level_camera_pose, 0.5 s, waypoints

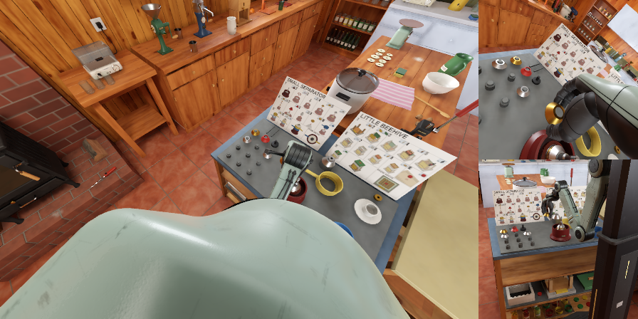R 227 655 395, 0 100 1, 47 -1 88, 51, tips 20 21 149, 30 91 150, 8 90 150, -14 52 67. Base. Camera 852, 0 85 52, 100 0 0
R557664349500600501547499588051t500500500i500500500m500500500r500500500 B500500500

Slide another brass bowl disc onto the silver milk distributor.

R569663327500600500560500580036t501509499i500496500m500495499
